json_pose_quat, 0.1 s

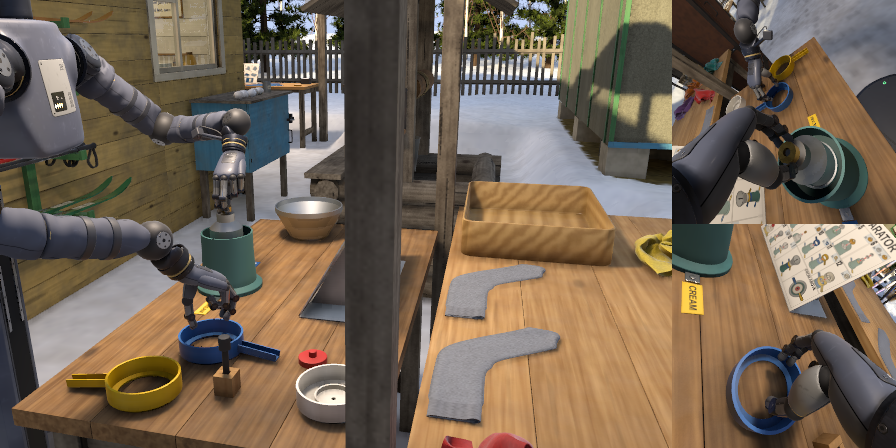R 442 -193 71, 0 1 -100, 82 57 1, 53, tips 15 12 125, 24 81 125, 7 81 125, -10 40 66, -21 39 60. L 435 145 219, 0 0 -100, 11 99 0, 29, tips 14 -26 125, 24 -71 126, 6 -69 125, -9 -40 59, -21 -40 53. Base. Camera 669 -1314 614, 3 96 -29, 100 -3 -1
{"right": {"position": [0.442, -0.193, 0.071], "rotation": [0.000, -0.464, -0.886, -0.004], "gripper": 0.053, "thumb": [0.015, 0.012, 0.125], "index": [0.024, 0.081, 0.125], "middle": [0.007, 0.081, 0.125], "ring": [-0.010, 0.040, 0.066], "little": [-0.021, 0.039, 0.060]}, "left": {"position": [0.435, 0.145, 0.219], "rotation": [0.001, 0.055, 0.998, -0.001], "gripper": 0.029, "thumb": [0.014, -0.026, 0.125], "index": [0.024, -0.071, 0.126], "middle": [0.006, -0.069, 0.125], "ring": [-0.009, -0.040, 0.059], "little": [-0.021, -0.040, 0.053]}, "base": [0.000, 0.000, 0.000]}

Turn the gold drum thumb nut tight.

{"right": {"position": [0.441, -0.193, 0.072], "gripper": 0.054, "thumb": [0.015, 0.012, 0.124]}, "left": {"position": [0.435, 0.146, 0.219], "rotation": [0.001, -0.093, 0.996, -0.001], "gripper": 0.039, "thumb": [0.014, -0.019, 0.125], "index": [0.024, -0.076, 0.126], "middle": [0.006, -0.076, 0.125], "ring": [-0.009, -0.040, 0.061], "little": [-0.021, -0.040, 0.055]}}
